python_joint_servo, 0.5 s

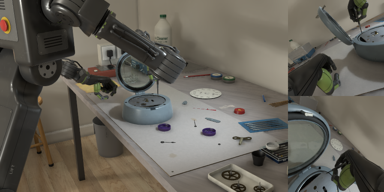R joints 42 36 -61 109 16 -83 70, 505 -151 124, 6 1 -100, 98 -18 5, 0, tips 18 36 106, 19 54 108, 7 45 62, -10 43 56, -22 42 50. L joints 44 43 -92 103 -17 -37 98, 450 78 26, 22 -29 -93, -91 29 -31, 3, tips 17 -34 107, 18 -60 107, 6 -43 74, -10 -40 66, -21 -39 59. Torso joints 471. Base. Camera -620 -997 554, 73 60 -33, 62 -78 -4
right.servo_j([0.738, 0.633, -1.066, 1.896, 0.286, -1.448, 1.230])
right.gripper.move(0.000)
right.move_thumb(0.018, 0.036, 0.106)
right.move_index(0.019, 0.054, 0.108)
right.move_middle(0.007, 0.045, 0.062)
right.move_ring(-0.010, 0.043, 0.056)
right.move_little(-0.022, 0.042, 0.050)
left.servo_j([0.767, 0.755, -1.612, 1.799, -0.293, -0.643, 1.702])
left.gripper.move(0.003)
left.move_thumb(0.017, -0.034, 0.107)
left.move_index(0.018, -0.060, 0.107)
left.move_middle(0.006, -0.043, 0.074)
left.move_ring(-0.010, -0.040, 0.066)
left.move_little(-0.021, -0.039, 0.059)
torso.move(0.471)
base.move(0.000, 0.000, 0.000)

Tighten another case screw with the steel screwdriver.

right.servo_j([0.798, 0.795, -1.105, 1.867, 0.620, -1.020, 0.718])
right.move_thumb(0.020, 0.048, 0.100)
right.move_index(0.022, 0.042, 0.100)
right.move_middle(0.007, 0.045, 0.063)
right.move_ring(-0.010, 0.043, 0.057)
right.move_little(-0.022, 0.042, 0.051)
left.servo_j([0.769, 0.755, -1.613, 1.801, -0.291, -0.644, 1.701])
left.move_middle(0.006, -0.043, 0.073)
